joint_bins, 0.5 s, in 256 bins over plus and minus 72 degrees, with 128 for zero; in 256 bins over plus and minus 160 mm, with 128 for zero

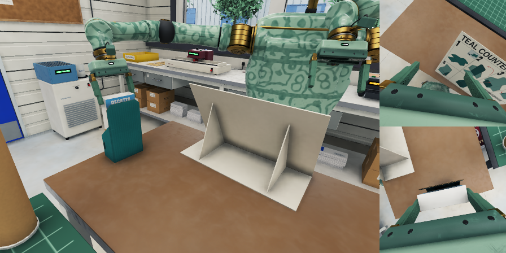R joints 117 79 -116 63 -96 102 -114, 435 -595 218, 16 31 -94, 89 -45 0, 105. L joints 129 20 -98 137 115 -99 -33, 351 51 306, 53 -1 -85, -2 -100 1, 110. Torso joints 372. Base. Camera 1000 -185 429, -87 -24 -43, -28 96 3

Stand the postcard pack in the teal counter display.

114 125 119 126 150 103 130 219 128 128 128 128 128 128 128 255 127 128 128 128
